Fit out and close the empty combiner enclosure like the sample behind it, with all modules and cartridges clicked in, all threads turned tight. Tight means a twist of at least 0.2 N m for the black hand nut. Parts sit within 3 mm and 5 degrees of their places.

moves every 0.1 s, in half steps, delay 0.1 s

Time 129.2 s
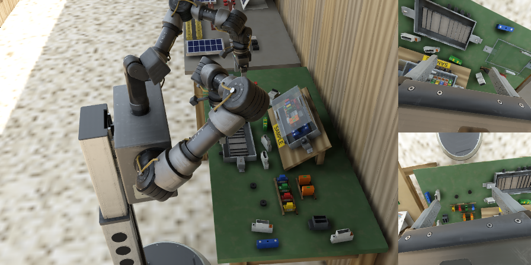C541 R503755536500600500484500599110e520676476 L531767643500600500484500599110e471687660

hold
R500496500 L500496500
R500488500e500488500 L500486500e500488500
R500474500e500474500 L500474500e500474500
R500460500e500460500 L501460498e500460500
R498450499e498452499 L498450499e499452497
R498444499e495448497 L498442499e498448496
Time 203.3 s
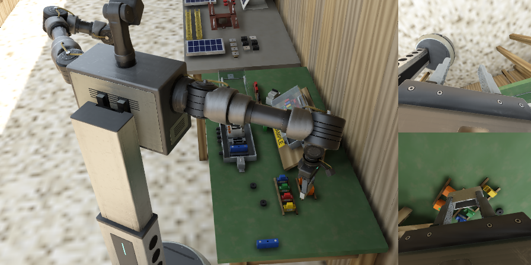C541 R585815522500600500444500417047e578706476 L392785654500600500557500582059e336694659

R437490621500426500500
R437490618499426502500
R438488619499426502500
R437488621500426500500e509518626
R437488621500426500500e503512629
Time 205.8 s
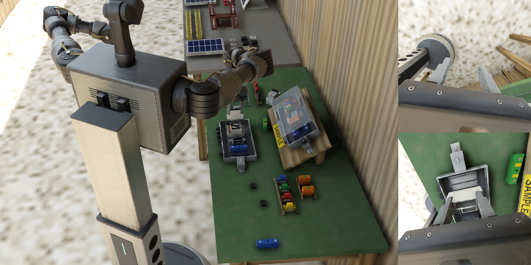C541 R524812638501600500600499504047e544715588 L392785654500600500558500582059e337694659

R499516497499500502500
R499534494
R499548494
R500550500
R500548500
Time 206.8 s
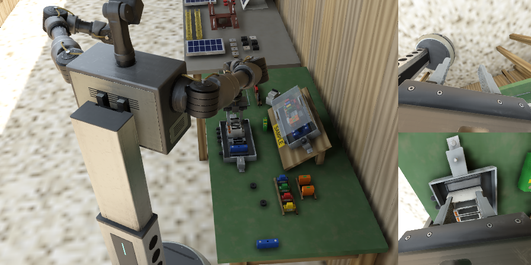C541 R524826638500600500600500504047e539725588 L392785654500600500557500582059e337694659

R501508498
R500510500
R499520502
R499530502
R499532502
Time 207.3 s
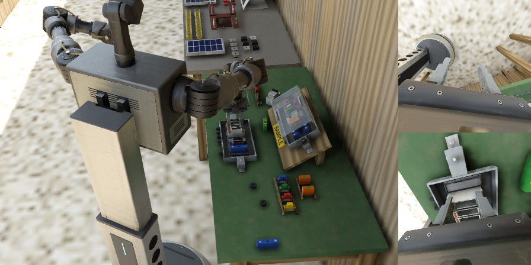C541 R524827638500600499600500504047e539726589 L392785654500600500558500582059e337694659

R499532502
hold
R499532502500498500500
hold
hold
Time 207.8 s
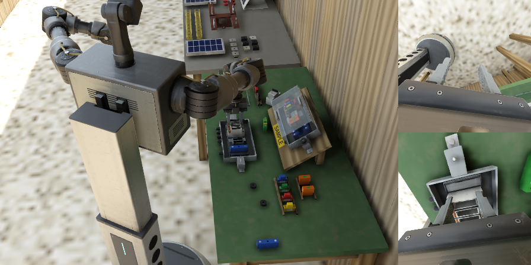C541 R524828638500600500600500504047e538726589 L392785654500600500558499582059e337694659

R499514502
R500500500
R500498500
hold
hold
hold
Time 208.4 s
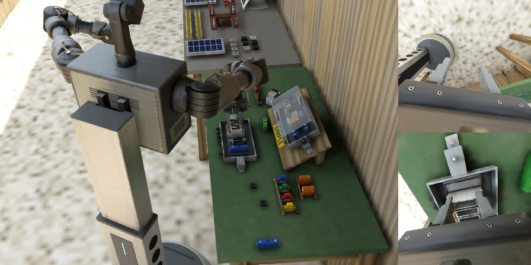C541 R524828638500600500600500504047e540726588 L392785655500600500557500582059e336694659

hold
R500498500500498500512
hold
hold
hold
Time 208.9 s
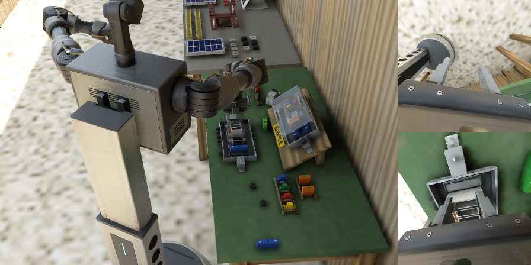C541 R524827638500600500600500504058e539726588 L392785654500600500557500582059e336694659

R498488499
R500466500
R508450479
R523448444
R536464407502502501500
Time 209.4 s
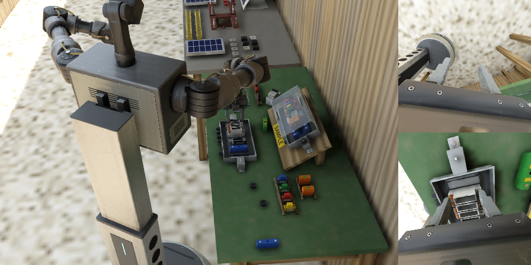C541 R524822637500600500600500505059e543722587 L392785655500600500557500582059e336694659

R544482386504502500500e600476414
R548496377e593488402
R549500378503500502500e585490397
R554500383503500502500e577494390
R559502386504500500500
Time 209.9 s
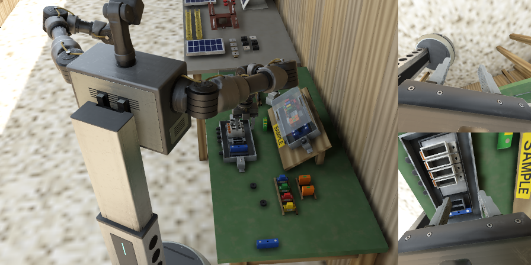C541 R535817610500600503600500504059e566717566 L392785654500600500558500582059e336694659

R566502388504500500500
R572502391504500500500
R578502396504500500500
R582502400504500500500
R588502404504500500500
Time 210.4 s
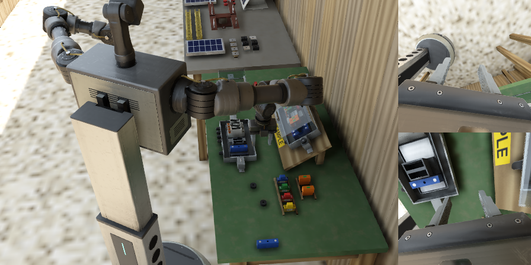C541 R552817583500600507600500504059e581715535 L392785654500600500557500582059e336694658

R592500408504500500500e514478377
R595500411504500500500
R594500412504500500500
R592504411504500500500
R587508415504500500500
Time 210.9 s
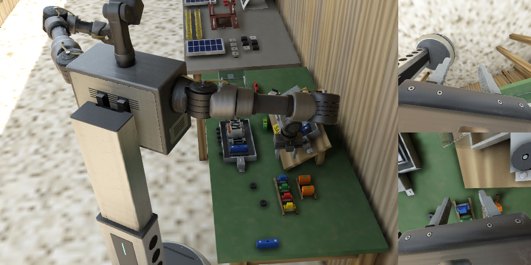C541 R574817561499599511600500504059e584710505 L392785654500600500557500582059e336694658

R574516430503500499500
R551524452
R527524475501500498500
hold
hold
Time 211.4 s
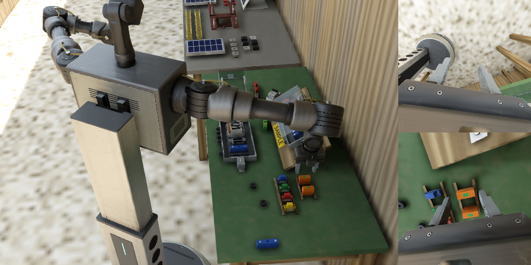C541 R590822545499599514600500504059e582710492 L392785654500600500557500582059e336694658

hold
hold
R500500500
hold
R500508500
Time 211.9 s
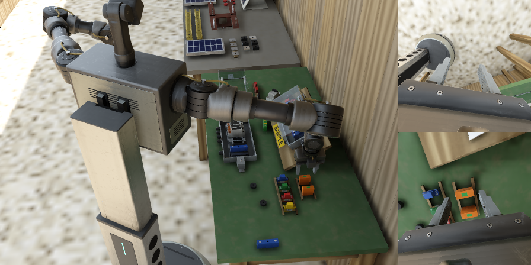C541 R590822545500599514600500504059e582710492 L392785654500600500557500582059e336694659

R497522501
R497536501
R497544501
R498542499
R500534500
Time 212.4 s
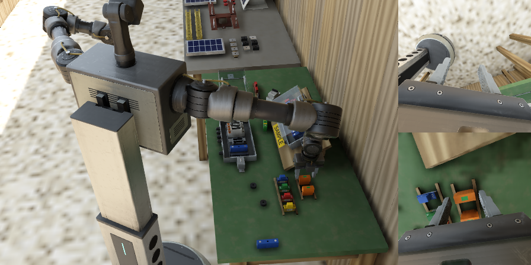C541 R590829545500599514600500504059e582713495 L392785654500600500558500582059e336694659

R501520498500500500460
R498508499500500500460
R500500500500500500460
R500498500500500500460
R500500500500500500490
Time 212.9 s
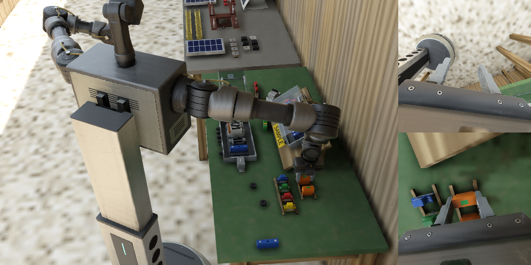C541 R590833545499599513600500504044e582716497 L392785654500600500557500582059e336694659

R500500500500500500490
R500500500500500500490
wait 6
R500498500
hold
hold
hold
R498476499
R492450505e501470479
R471432529e503466488
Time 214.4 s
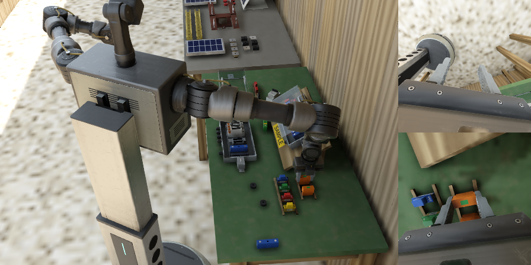C541 R590832545499599513600500504044e582715497 L392785654500600500557500582059e336694659

R443432554e505474510
R420446577
R409462587
R404478591
R406482592
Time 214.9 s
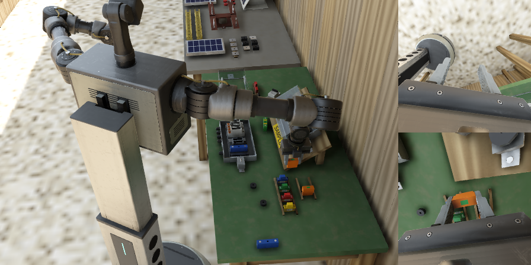C541 R576818558500599514600500504044e584710501 L392785654500600500557500582059e336694659

R406484592e499508608
R405484589e492506615
R404484591e484508622
R404486591e475510625
R403486593e466506627
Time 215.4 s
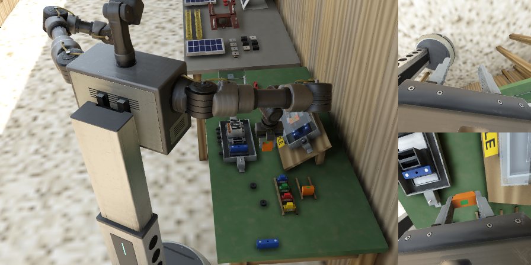C541 R552814581500599513600500504044e582713528 L392785654500600500558500582059e337694659

R404486591e455508627
R408494589e450506619
R412504582
R439524557
R469538528502500501500
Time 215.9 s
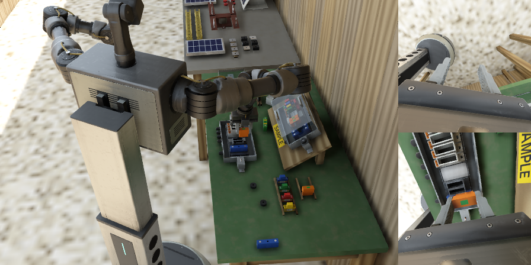C541 R529812603500599513600500504044e571715558 L392785654500600500557500582059e337694659

R494530506
R501512498
hold
hold
R499500502
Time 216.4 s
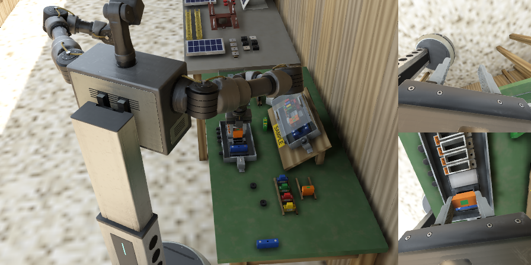C541 R525817606499599514600500504044e568719563 L393785654500600500558500582059e336694659

hold
R500504500498500499500
R501510498
R501518498
R501518498
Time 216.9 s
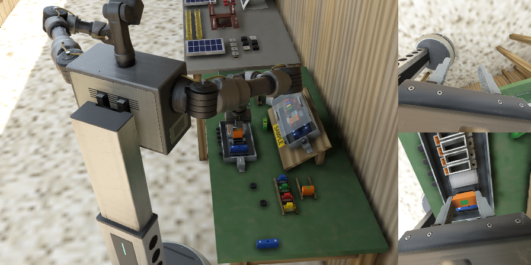C541 R525818607500599513600500504044e567720563 L392785654500600500557500582059e336694658

R499512497
R499510497
R501512498
R500514500
hold
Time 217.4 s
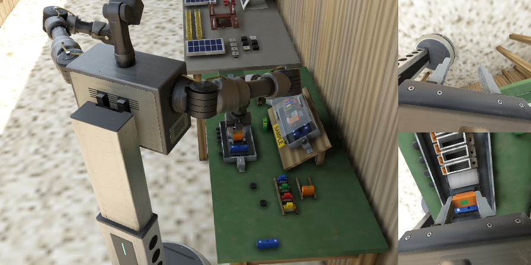C541 R525821606500599513600500504044e567722563 L392785654500600500557500582059e336694659

hold
hold
R500518500
R502530501
R502538501
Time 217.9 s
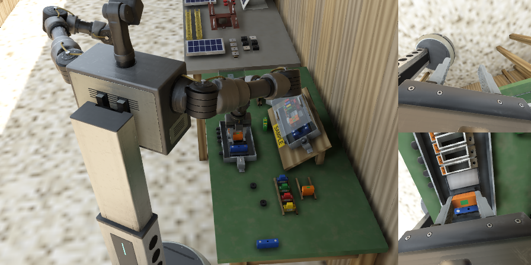C541 R525823606500599513600500504044e566723563 L392785654500600500557500582059e336694659

R502536501
R502536501
R502528501500500500500
hold
hold
